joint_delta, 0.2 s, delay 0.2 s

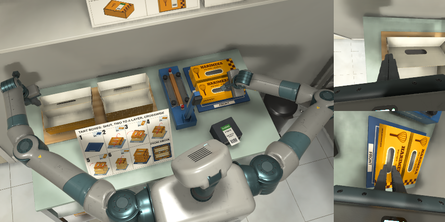R joints 80 63 -97 111 -122 61 -34, 641 -383 130, 43 0 -91, 91 1 43, 14. L joints 76 46 -77 41 92 -72 0, 775 560 135, 23 -14 -96, 13 -98 18, 0. Torso joints 850. Base. Camera -165 203 1578, 45 -15 -88, -26 -97 3

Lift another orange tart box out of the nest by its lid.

R504503502505505506499500 L510506473529487507531500 B500500500
